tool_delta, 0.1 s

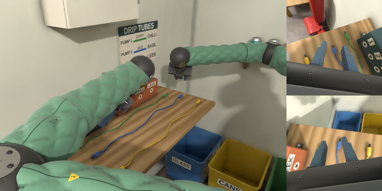R 196 413 1088, 18 71 68, 96 1 -27, 34. L -139 380 617, -63 75 -21, -33 -1 94, 34. Base. Camera 541, 0 43 90, 100 0 0

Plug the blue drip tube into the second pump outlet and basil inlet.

R487497510494494507500 L493504506512494487500
